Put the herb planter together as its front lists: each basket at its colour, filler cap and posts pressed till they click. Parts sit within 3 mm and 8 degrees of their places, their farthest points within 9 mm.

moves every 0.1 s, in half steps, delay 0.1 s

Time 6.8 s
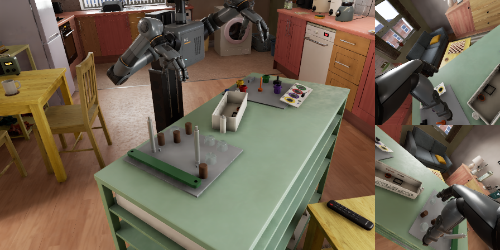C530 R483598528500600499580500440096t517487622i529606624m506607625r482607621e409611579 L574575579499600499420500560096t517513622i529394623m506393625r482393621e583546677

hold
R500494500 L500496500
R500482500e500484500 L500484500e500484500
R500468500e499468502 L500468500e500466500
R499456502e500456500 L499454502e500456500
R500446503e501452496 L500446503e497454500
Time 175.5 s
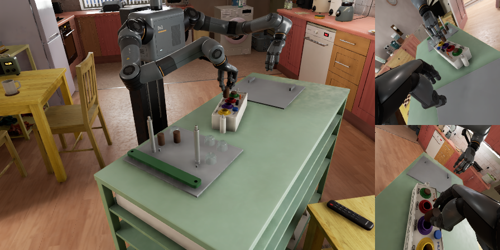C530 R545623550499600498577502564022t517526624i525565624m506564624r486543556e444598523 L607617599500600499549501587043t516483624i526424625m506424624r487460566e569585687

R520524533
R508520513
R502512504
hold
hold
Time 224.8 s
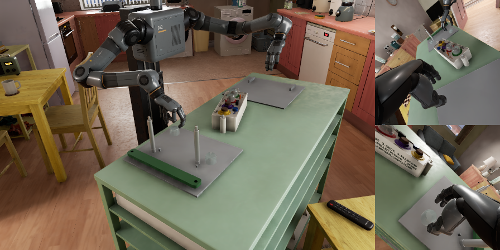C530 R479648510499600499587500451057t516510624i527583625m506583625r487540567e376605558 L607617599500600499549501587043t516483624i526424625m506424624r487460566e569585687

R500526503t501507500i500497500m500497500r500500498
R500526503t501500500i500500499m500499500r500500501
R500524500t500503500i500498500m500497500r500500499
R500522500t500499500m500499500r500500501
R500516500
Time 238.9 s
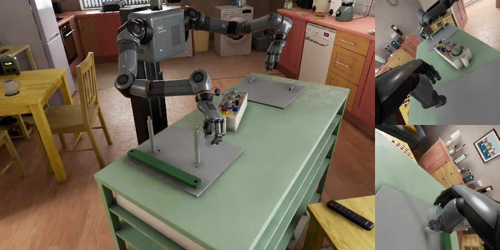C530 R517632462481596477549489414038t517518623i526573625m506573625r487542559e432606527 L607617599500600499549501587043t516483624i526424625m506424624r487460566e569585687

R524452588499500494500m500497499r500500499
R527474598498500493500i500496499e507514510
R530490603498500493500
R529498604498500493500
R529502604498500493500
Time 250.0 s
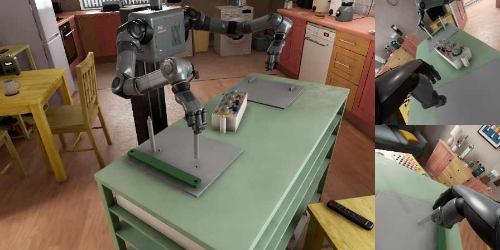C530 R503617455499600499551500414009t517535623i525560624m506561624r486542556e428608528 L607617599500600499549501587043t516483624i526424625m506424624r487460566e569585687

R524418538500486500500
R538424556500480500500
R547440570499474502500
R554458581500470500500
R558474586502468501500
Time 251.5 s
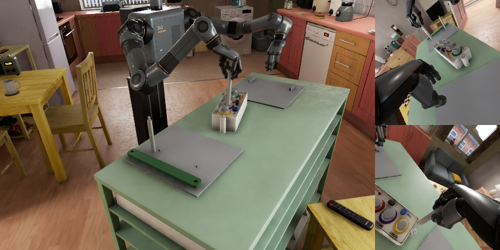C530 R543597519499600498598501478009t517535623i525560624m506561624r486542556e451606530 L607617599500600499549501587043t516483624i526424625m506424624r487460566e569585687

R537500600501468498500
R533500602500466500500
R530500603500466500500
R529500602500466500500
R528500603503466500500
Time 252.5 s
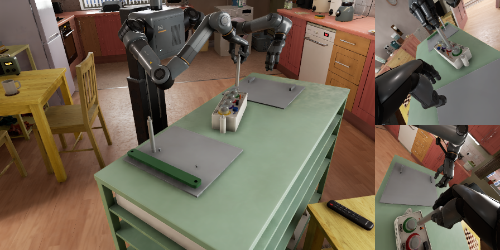C530 R560600575499600498592502540009t517535623i525560624m506561624r486542556e472604542 L607617599500600499549501587043t516483624i526424625m506424624r487460566e569585687

R512534554501484498500
R506530529501492498500
R502522511500496500500
R499512502
hold
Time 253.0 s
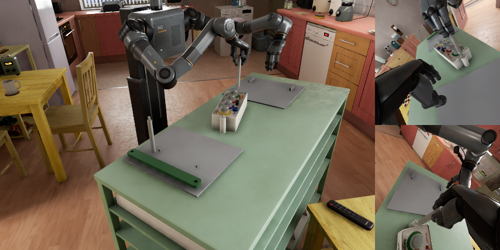C530 R563608585499600498587501550009t517535623i525560624m506561624r486542556e473607545 L607617599500600499549501587043t516483624i526424625m506424624r487460566e569585687

hold
R500498500
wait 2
R497500500502500497500
R497502500505500496500
R496502499505500496500
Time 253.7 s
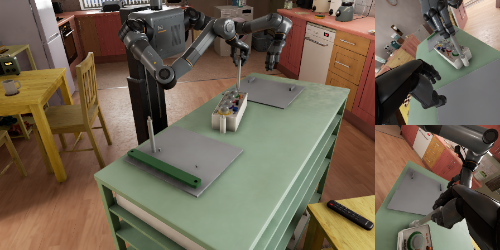C530 R562608585501600499587500550009t517535623i525560624m506561624r486542556e472608545 L607617599500600499549501587043t516483624i526424625m506424624r487460566e569585687

R496502499502500497500
R497500500
hold
hold
R500502500
R500506500
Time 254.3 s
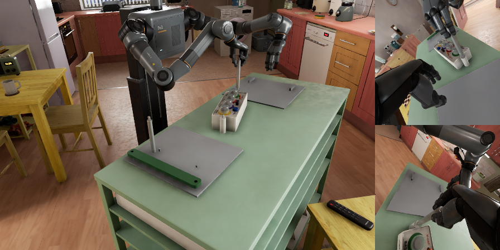C530 R562608585502600501587497550009t517535623i525560624m506561624r486542556e470609545 L607617599500600499549501587043t516483624i526424625m506424624r487460566e569585687

R498508499
R498506499
R499506502t503521492i499487495m500487494r500501500
hold
R500502500
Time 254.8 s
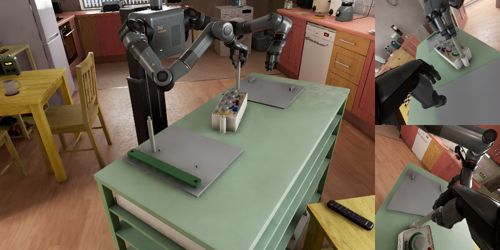C530 R562610586502600501587498550009t517535623i525560624m506561624r486543556e470609545 L607617599500600499549501587043t516483624i526424625m506424624r487460566e569585687

R500500500501500498500
hold
hold
R500504500
R500508500
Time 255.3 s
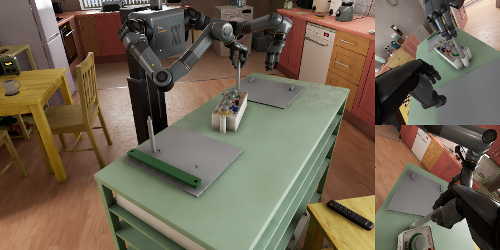C530 R562611585503600501587497550009t517535623i525560624m506561624r486543556e469610545 L607617599500600499549501587043t516483624i526424625m506424624r487460566e569585687

R498510499
R498512499
R499514502
R499516502
R500520500
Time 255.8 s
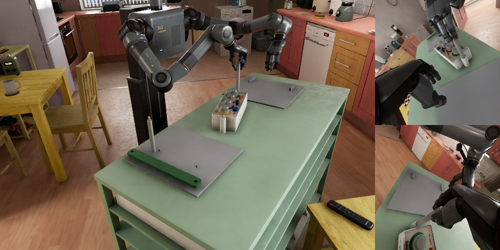C530 R562613586504600501587496550009t517535623i525559624m506561624r486543556e468611545 L607616599500600499549501587043t516483624i526424625m506424624r487460566e569585687

R501528498
R501534498
R500536497t502523491i499489496m500489496
hold
Ri500496499m500487495
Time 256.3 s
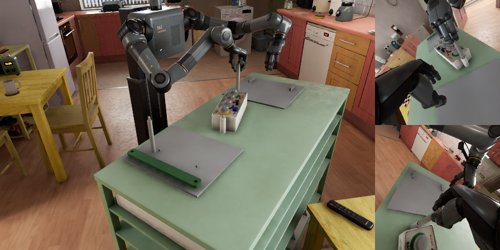C530 R562617586504600501587496550004t519537622i524552622m506562624r486543556e466612545 L607617599500600499549501587043t516483624i526424625m506424624r487460566e569585687

R501510498t500517493i500496499m500485493
Rt501516493m500489495
Rt501516493i499493498
Ri499492497m500492497
Rt500509497i500494498m500498500
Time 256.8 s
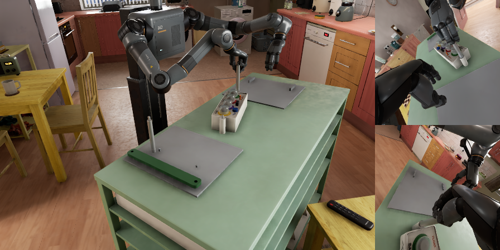C530 R562618586503600501587497550000t518544620i524554623m506552621r486543556e466613546 L607617599500600499549501587043t516483624i526424625m506424624r487460566e569585687

Rt501514494i499492497m500496499
R500508500t503524487i499486494m500491495
R500516500t504526485i499485493m500490494
R498522499t504526485i499484493m500489495
R500528497m500491496
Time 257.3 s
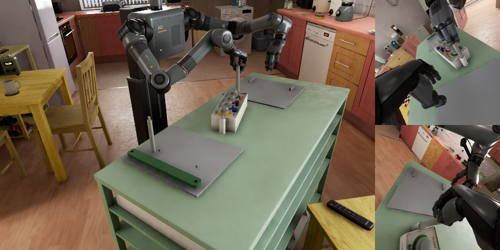C530 R562619586504600501587496550000t518546620i524554623m506548620r486543555e466613546 L607616599500600499549501587043t516483624i526424625m506424624r487460566e569585687

R500532497i499483493
R498532496t503525486i498482492m500493496
R500514497t503523488i499483493m500495497
R498502499t503520490i499484493m500496498
Rt502514494i499487496m500499500
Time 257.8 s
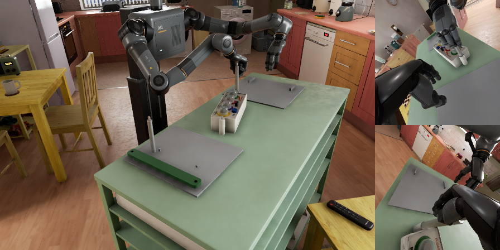C530 R562624585503600501587497550000t518547620i524555624m506546619r486543556e464614546 L607617599500600499549501587043t516483624i526424625m506424624r487460566e569585687

Rt501508497i499490497m500501501
Rm500501501
Rt502513494i499488495m500498499
Rt502517492i499486495m500496499
Rt503521489i499484493m500495497
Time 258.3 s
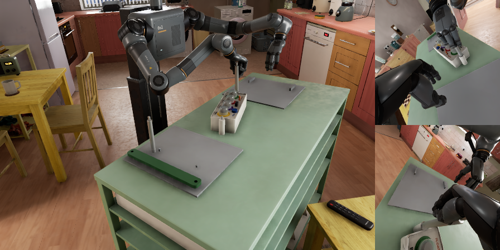C530 R562624585503600501587497550000t518546621i524555625m506546621r486543556e464614546 L607617599500600499549501587043t516483624i526424625m506424624r487460566e569585687

Rt503524487i499482492m500494496
R498502499t502518492i499485494m500497498
Rt501510496i499490496m500500501r500500499
Rt502513494i499488495m500499500
R500500500t502513494
Rt501511496i499489496m500499500
R500498503t501508497i499491497m500501501r500499501
R502494507t500498499i500499498m500509502
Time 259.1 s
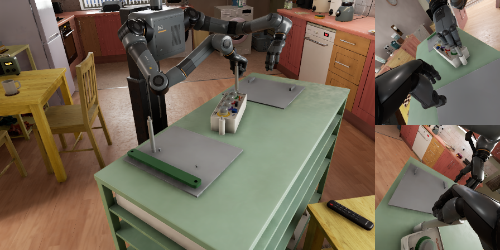C530 R562624586503600501587497550000t518546622i524555625m506546621r486543556e464614546 L607617599500600499549501587043t516483624i526424625m506424624r487460566e569585687

R503482510t499487502i501507500m500515503r500496507
R502470511t499483502i501510500m500516503r500498507
R501454508m500513502r500499506
R500440503r500500506
R500430500r500500504
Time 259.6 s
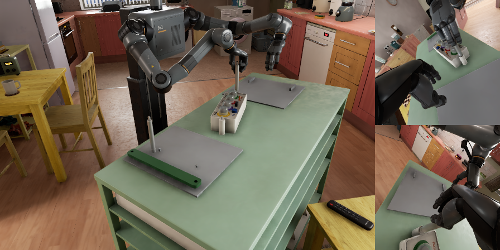C530 R562614588503600501587497550018t517530624i525565625m506564624r487540564e469611546 L607617599500600499549501587043t516483624i526424625m506424624r487460566e569585687

R498428499
R498434499501496498500
R497444498504490495500
R495458496509484492500
R495474494514478488500
